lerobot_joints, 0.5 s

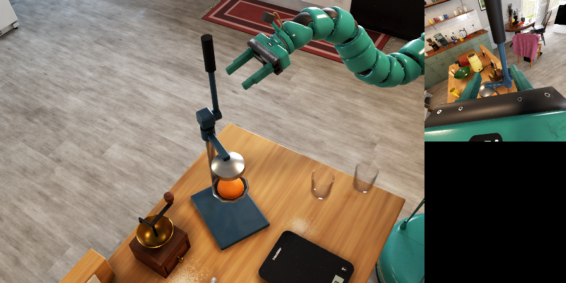R joints 35 22 -29 20 -4 -27 -19, 874 -120 461, 89 36 -28, 37 -93 -3, 63. Torso joints 767. Camera 1018 683 1142, -5 -66 -75, -98 17 -9
{"j1.pos": 34.8, "j2.pos": 21.6, "j3.pos": -29.0, "j4.pos": 19.7, "j5.pos": -4.5, "j6.pos": -26.7, "j7.pos": -18.6, "grip.pos": 58, "t1.pos": 767.2}

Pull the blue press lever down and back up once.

{"j1.pos": 41.9, "j2.pos": 28.2, "j3.pos": -24.6, "j4.pos": 14.0, "j5.pos": 21.5, "j6.pos": -21.1, "j7.pos": -15.7, "grip.pos": 58, "t1.pos": 767.2}
